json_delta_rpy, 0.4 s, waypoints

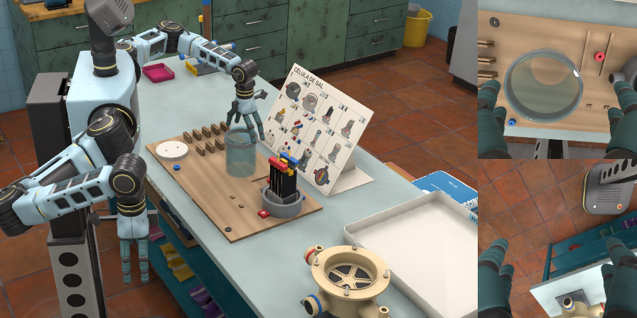R 131 -489 319, 0 0 -100, 0 100 0, 112, tips 19 -66 131, 19 66 131, -19 66 131, -19 -66 131. L 456 292 180, 1 0 -100, 50 -87 1, 112, tips 18 73 127, 19 -73 127, -19 -73 127, -19 73 127. Base. Camera 248 -1570 1248, 8 84 -53, 100 -10 0

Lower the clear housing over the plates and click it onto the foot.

{"right": {"position": {"x": 0.0, "y": -0.2, "z": -0.1}, "rotation": {"roll": 0.0, "pitch": 0.1, "yaw": 0.0}, "thumb": {"thumb_x": 0.0, "thumb_y": 0.1, "thumb_z": 0.0}, "index": {"index_x": 0.0, "index_y": -0.1, "index_z": 0.0}, "middle": {"middle_x": 0.0, "middle_y": -0.1, "middle_z": 0.0}, "ring": {"ring_x": 0.0, "ring_y": 0.1, "ring_z": 0.0}}, "left": {"position": {"x": -14.7, "y": 20.5, "z": -8.4}, "rotation": {"roll": 0.6, "pitch": 0.5, "yaw": 0.0}, "index": {"index_x": 0.0, "index_y": 0.1, "index_z": 0.4}, "middle": {"middle_x": 0.0, "middle_y": -0.2, "middle_z": 0.3}, "ring": {"ring_x": 0.0, "ring_y": 0.1, "ring_z": 0.0}}, "base": {"forward": -0.1, "left": 0.2, "turn_left": 0.0}}
